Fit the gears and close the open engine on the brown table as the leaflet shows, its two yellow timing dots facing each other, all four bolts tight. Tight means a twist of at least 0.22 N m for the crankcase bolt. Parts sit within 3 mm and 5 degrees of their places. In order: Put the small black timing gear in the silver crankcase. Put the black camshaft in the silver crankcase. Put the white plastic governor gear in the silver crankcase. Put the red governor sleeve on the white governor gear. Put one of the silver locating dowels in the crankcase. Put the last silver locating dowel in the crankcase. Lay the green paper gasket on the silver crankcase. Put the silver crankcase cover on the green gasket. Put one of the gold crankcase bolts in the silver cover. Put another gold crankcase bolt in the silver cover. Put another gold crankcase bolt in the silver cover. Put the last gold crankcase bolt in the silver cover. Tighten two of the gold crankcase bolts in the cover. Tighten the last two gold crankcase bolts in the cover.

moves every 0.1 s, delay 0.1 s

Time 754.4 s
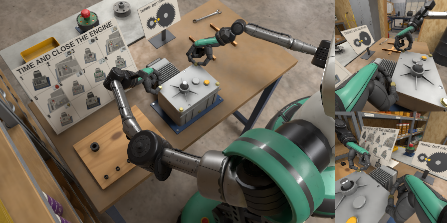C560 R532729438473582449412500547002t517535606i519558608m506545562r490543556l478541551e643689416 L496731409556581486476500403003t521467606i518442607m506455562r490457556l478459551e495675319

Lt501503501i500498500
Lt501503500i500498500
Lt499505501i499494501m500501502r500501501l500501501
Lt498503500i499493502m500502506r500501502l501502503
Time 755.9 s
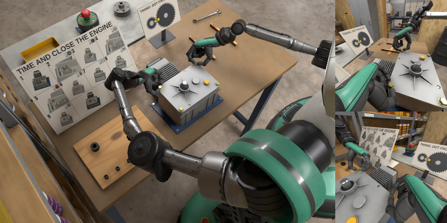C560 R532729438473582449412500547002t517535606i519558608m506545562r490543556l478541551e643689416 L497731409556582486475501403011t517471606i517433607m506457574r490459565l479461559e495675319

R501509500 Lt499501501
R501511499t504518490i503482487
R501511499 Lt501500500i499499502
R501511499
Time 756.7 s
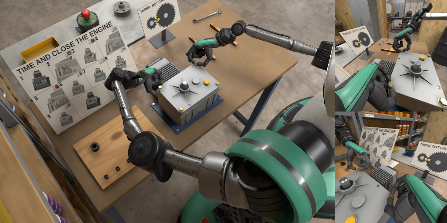C560 R531730438472582450412499547002t520534606i519558607m506545562r490543556l478541551e642689416 L497731409556582486475501403011t517472606i517434608m506457574r490459565l479461559e495675319

R503512500499507499500
R504513500499510498500
R505513501499511498500 Li500500501
R506513501500512498500
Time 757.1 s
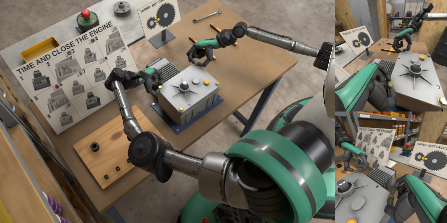C560 R531730438468582452416499555003t519534605i519558607m506545562r490543556l478541551e645690415 L497731408556582486475501403012t517472606i517433608m506457574r490459565l479461559e495675319

R507513501500512499500
R507513502499510498500
R507514502 Li499501500
hold
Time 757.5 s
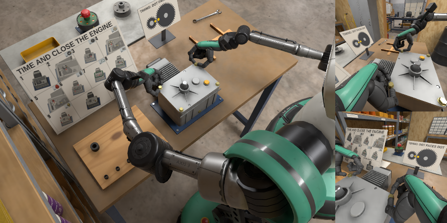C560 R531730438461582457424498565002t518535605i519559608m506545562r490543556l478541551e648691413 L497731408556582486475501403012t517472606i518433608m506457574r490459565l479461559e495675319

R506514502499501498500
Li500501500
hold
R507514503499503498500
R508514503499505498500
R509514503499505498500
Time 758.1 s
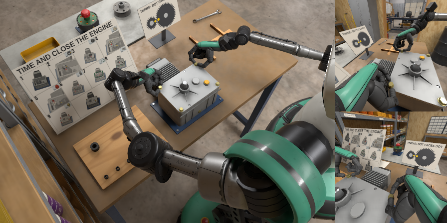C560 R531730438460581458426498567002t518535605i519559608m506545562r490543556l478541551e649691413 L497731408556582486475501403011t517471606i517434607m506457574r490459565l479461559e495675319

R509514504499505498500
R509514504 Li499501501
hold
hold
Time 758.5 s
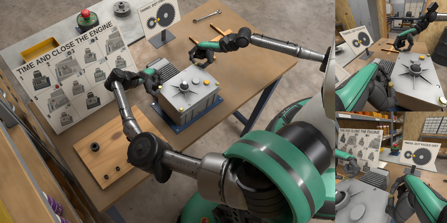C560 R531730438458581460429498570002t517535605i519559608m506545562r490543556l478541551e650692412 L497731408556582486475501403011t517471606i517434607m506457574r490459565l479461559e495675319

R510514504499502497500
R510514505499504497500
R511515505499505498500
R512515505499506498500
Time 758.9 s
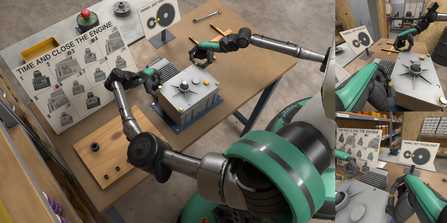C560 R532730438457581461430498572002t517535605i520559608m506545562r490543556l478541551e650692412 L497731408556582486475501403010t517471606i517435608m506457574r490459565l479461559e495675319

R512515505499505497500
Li499500501
hold
Li499499501
hold
R511514506
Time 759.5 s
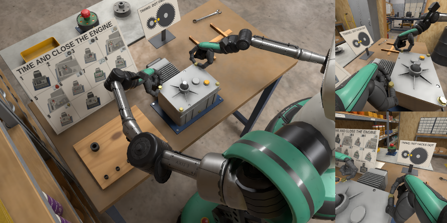C560 R532730438456581462433498574002t517535605i520560609m506545562r490543556l478541551e651692411 L497731408556582486475501403010t517471606i517435608m506457574r490459565l479461559e495675319

R509512504
R506509503
R503506501
R500504500t502513493i501485491 Li499498501
R500503500t501505498i500494497
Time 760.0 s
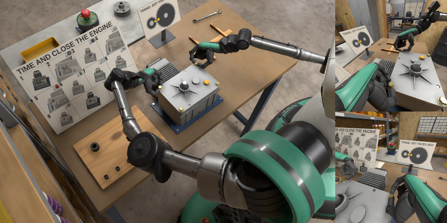C560 R532730438457582462434499575002t517535605i519559609m506545562r490543556l478541551e650693411 L497731408556582486475501403010t517471606i518436607m506457574r490459565l479461559e495675319

R500503499t499500500i499501500 Li499497502
Rt500498500i498502500 Li499497502
Rt500497500i499502500 Li499496502
Rt500496501i499503501
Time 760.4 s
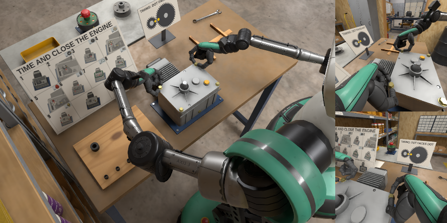C560 R532730438457582462434500575003t517535605i520560608m506545562r490543556l478541551e650693411 L497731409556582486475501403010t517472606i518436607m506457574r490459565l479461559e495675319

Rt500495502i499507501m500499502r500499501l500499501
Rt500496501i498507501m500499505r500499502l501498503 Li499496502
Ri498506500m500500506r500498506l501498505
Rt500497501i499501499m500500506r500499504
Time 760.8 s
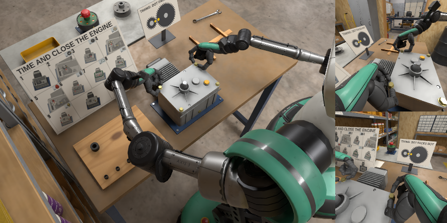C560 R532730438457582462434500575010t517531605i518567609m506544566r490542558l478540553e650693411 L497731409556582486475501403011t517472606i518435607m506457574r490459565l479461559e495675319

Rt500497501i500499499m500500506 Li499496502
Rt500496502i500498500m500499505r500500502l500500502
hold
Rt499497502r500500502l500500502
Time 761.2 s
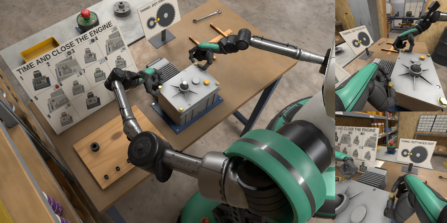C560 R532730438457582462434500575011t518529606i518566608m506544573r490541562l478539557e650693411 L497731409556582486475501403011t517471606i518435607m506457574r490459565l479461559e495675319

Rr500500502
Rr500500502l501500502 Lt500501500i498495502
R500501500r500500502 L500501501
R500499500 L500500501
R500498501t498498501 L500499501i499496502
R500496501t498499501 L500498500t500499500
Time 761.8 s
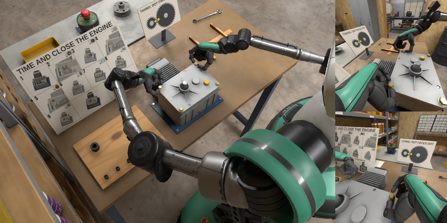C560 R532730438457582462434501575012t518527607i518566608m506544574r490541565l479539560e650693411 L497731409556582486475501403013t517472606i517433608m506457574r490459565l479461559e495675319

L500498500i499498501
Rt500501500 Li499501500
R500499500t501502499 Li500503499
Li501504498
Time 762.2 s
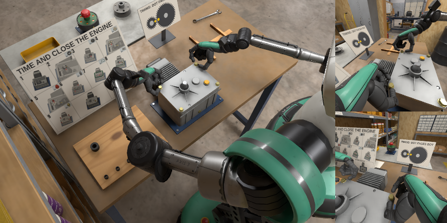C560 R532729438457582462434500575012t517527607i518566608m506544574r490541565l479539560e650693411 L497730409556582486475500403012t517472606i517432609m506457574r490459565l479461559e495675319

hold
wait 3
R499500500
hold
hold
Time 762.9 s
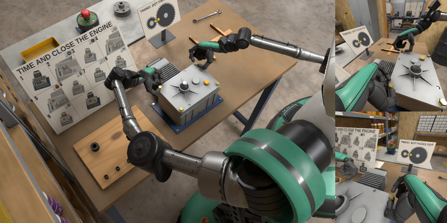C560 R531729438457582462434500575011t517528607i518566608m506544574r490541565l479539560e650693411 L497730409556582486475500403011t517472606i518434607m506457574r490459565l479461559e494675319

hold
R500497499 L500497500
R501494499 L500492499
R503488500500501501500 L500486497500498500500
R507483499t500497500i499503500 L500483495500496500500t499504500i499496500
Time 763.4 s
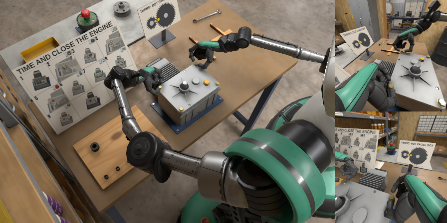C560 R532727438457582462434500576011t517528607i518566608m506544574r490541565l479539560e650692411 L497728408556582486476500403011t517472606i518434607m506457574r490459565l479461559e493674317

R516479498499502501500t500491501i499508500 L498483489500491499500t499510501i499491500
R526477496498504502500t498490500i499510499 L497484483500486498500t498511502i499490500
R537477495497506503500t498492500 L497486477499482498500t499507500
R544476494497507504500t499496500i499504500 L498487476500481498500
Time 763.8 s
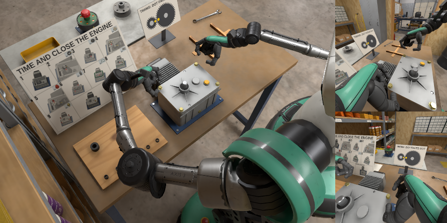C560 R539719437453580463438500578025t516519607i517575607m506544574r490541565l479539560e657690412 L496722404558581494490500401026t516481608i516425608m506457574r490459566l479461559e490674307

R547476494497507504500 L498488476500481498500e490489452
R545477494497507504500 L498489477500481497500
R540480494498506503500t500500499 L497489478500481497500
R534483495498505503500 L497490478500481498500
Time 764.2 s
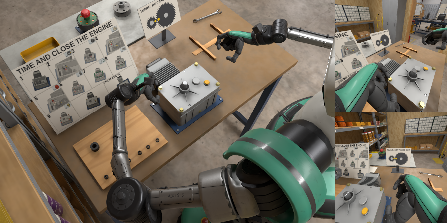C560 R557710435445576466446499584028t516517607i516577608m506544574r490541565l479539560e677680409 L495717395560579510517500401028t516483607i516423608m506457574r490459566l479461559e486670287

R525487496498503502500 L497489477500481498500
R516491497498502502500 L498489477501481498500
R508496499499501501500 L498489477501481497500
R503499500 L498489477501482497500
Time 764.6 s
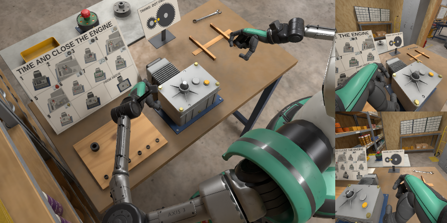C560 R566705434441574467450500587028t516517606i516577608m506544574r490541565l479539560e689667407 L494712387557578527543501410028t516483607i516423608m506457574r490459566l479461559e486663270

L498489476500481498500
L498488477501480498500
L499489478501481498500
L499490481501483498500
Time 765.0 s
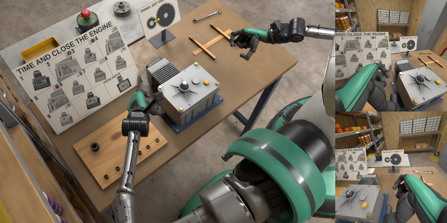C560 R566705434442574466450500587028t516517606i516577608m506544574r490541565l479539560e689666406 L493708377549576543565500424028t516483607i516423608m506457574r490459566l479461559e488653257

L499492486501488498500
L499495491501492499500
hold
L500500499
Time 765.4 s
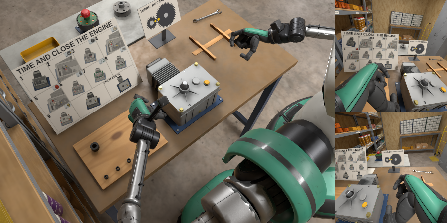C560 R566705434442574466450500587028t516517606i516577608m506544574r490541565l479539560e689666406 L493705372543574551576500436028t516483607i516423608m506457574r490459566l479461559e491646250

hold
hold
hold
hold
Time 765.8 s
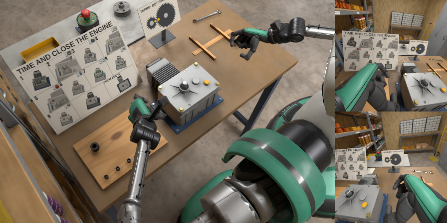C560 R566705434442574466450500587028t516517606i516577608m506544574r490541565l479539560e689666406 L493705372543574551576500435028t516483607i516423608m506457574r490459566l479461559e491646250

hold
hold
hold
hold
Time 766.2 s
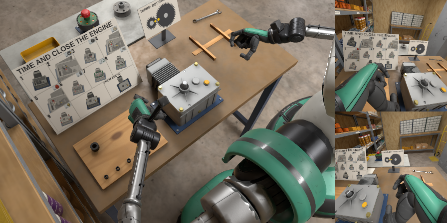C560 R566705434442574466450500587028t516517606i516577608m506544574r490541565l479539560e689666406 L493705372543575551576500435028t516483607i516423608m506457574r490459566l479461559e491646250

done
